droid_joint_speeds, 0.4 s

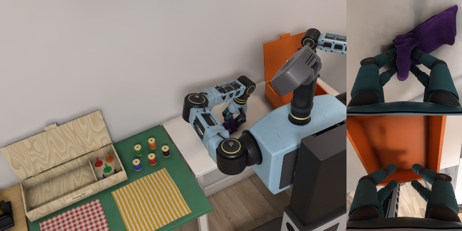R joints 129 75 -123 115 -79 90 -38, 412 -335 955, -1 1 -100, -26 -96 0, 28, tips 19 -22 131, 19 22 131, -19 22 131, -19 -22 131. L joints 89 5 -105 81 83 -88 -30, 461 9 821, 8 25 -96, 28 92 27, 20, tips 19 19 132, 19 -17 131, -19 -19 131, -19 18 131. Torso joints 636. Base. Camera -580 602 2042, 69 -21 -69, -40 -91 -12

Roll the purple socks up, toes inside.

[0.00, 0.00, 0.00, 0.00, 0.00, 0.00, 0.01, 0.75, 0.000, 0.000, 0.000, 0.000, 0.000, 0.000, 0.000, 0.000, 0.000, 0.000, 0.000, 0.000, 0.02, 0.40, 0.18, 0.35, 0.10, 0.15, 0.06, 0.99, 0.000, 0.000, 0.000, 0.000, 0.016, -0.001, 0.000, 0.011, 0.000, 0.000, -0.015, -0.001, 0.000, 0.000, 0.000, 0.000]
